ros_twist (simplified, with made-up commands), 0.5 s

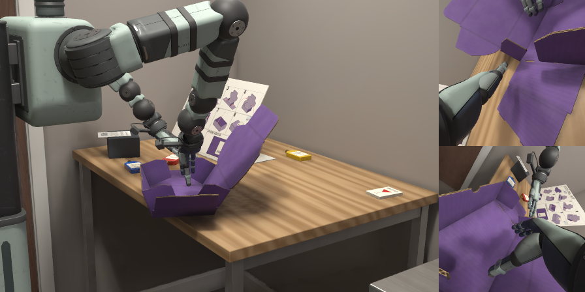R 392 -16 837, 5 -2 -100, 41 91 1, 81, tips 12 -11 103, 18 89 104, 3 89 105, -11 90 102. L 480 220 795, -3 -7 -100, -65 76 -3, 24, tips 46 -87 62, 22 -119 84, 4 -129 85, -15 -119 85. Base. Camera -357 -1296 1307, 54 81 -25, 83 -55 1

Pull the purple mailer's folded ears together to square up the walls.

right_twist: {linear: {x: 0.001, y: 0.012, z: -0.030}, angular: {x: 0.00, y: 0.00, z: 0.00}}
right_gripper: {position: 0.081}
right_thumb: {thumb_x: 0.000, thumb_y: 0.000, thumb_z: 0.000}
right_index: {index_x: 0.000, index_y: 0.000, index_z: 0.000}
right_middle: {middle_x: 0.000, middle_y: 0.000, middle_z: 0.000}
right_ring: {ring_x: 0.000, ring_y: 0.000, ring_z: 0.000}
left_twist: {linear: {x: 0.026, y: 0.009, z: -0.007}, angular: {x: 0.35, y: 0.21, z: 0.47}}
left_gripper: {position: 0.024}
left_thumb: {thumb_x: 0.000, thumb_y: 0.000, thumb_z: 0.000}
left_index: {index_x: 0.000, index_y: 0.000, index_z: 0.000}
left_middle: {middle_x: 0.000, middle_y: 0.000, middle_z: 0.000}
left_ring: {ring_x: 0.000, ring_y: 0.000, ring_z: 0.000}
cmd_vel: {linear: {x: 0.000, y: 0.000}, angular: {z: 0.000}}
